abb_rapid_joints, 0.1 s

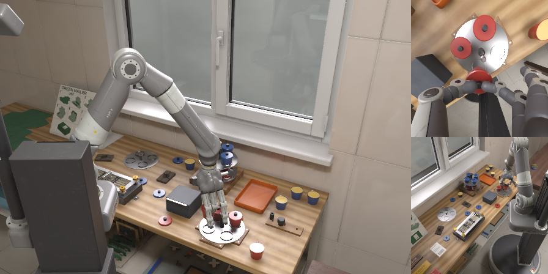R joints 62 27 -14 120 2 39 66, 183 -441 136, 0 0 -100, -94 -34 0, 7, tips 0 -17 157, 30 95 176, 0 14 159, -30 95 176. Torso joints 785. Base. Camera -1019 -420 1098, 88 -1 -48, -1 -100 0
MoveAbsJ [61.8,27.2,-14.5,120.3,1.7,39.1,65.5], vmax, fine, tool0;
g_MoveTo 6.9;
Set_thumb [0.0,-16.6,156.7];
Set_index [30.3,95.1,175.7];
Set_middle [0.0,13.6,159.3];
Set_ring [-30.3,95.1,176.4];
Set_torso [785.2];
Set_base [0.0,0.0,0.0];

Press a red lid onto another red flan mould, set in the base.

MoveAbsJ [62.4,29.7,-13.7,120.2,3.6,36.3,65.3], vmax, fine, tool0;
g_MoveTo 0.0;
Set_thumb [0.0,-3.5,149.7];
Set_index [30.3,94.1,176.7];
Set_middle [0.0,-9.4,144.3];
Set_ring [-30.3,94.1,176.4];
